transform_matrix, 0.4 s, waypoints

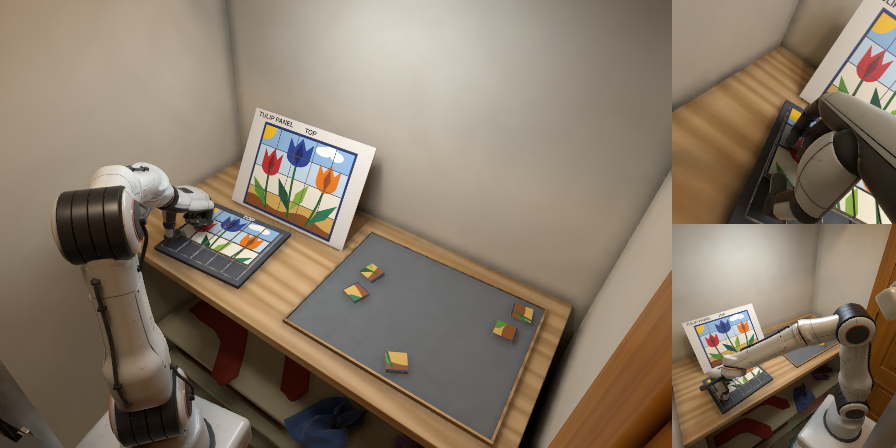R 551 315 25, 2 14 -99, 99 -10 1, 27, tips 24 33 154, 23 100 157, 9 61 104, -14 57 88, -31 57 80. Base. Camera -213 -435 858, 73 28 -62, 39 -92 4
matrix: 0.100 0.995 0.021 0.551 0.984 -0.102 0.143 0.315 0.144 0.007 -0.990 0.025; gripper: 0.027; thumb: 0.024 0.033 0.154; index: 0.023 0.100 0.157; middle: 0.009 0.061 0.104; ring: -0.014 0.057 0.088; little: -0.031 0.057 0.080
base: 0.000 0.000 0.000

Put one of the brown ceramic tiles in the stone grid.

matrix: 0.100 0.995 0.021 0.551 0.984 -0.102 0.142 0.316 0.144 0.007 -0.990 0.029; gripper: 0.030; thumb: 0.023 0.031 0.157; index: 0.022 0.102 0.159; middle: 0.009 0.062 0.105; ring: -0.014 0.057 0.093; little: -0.031 0.057 0.083
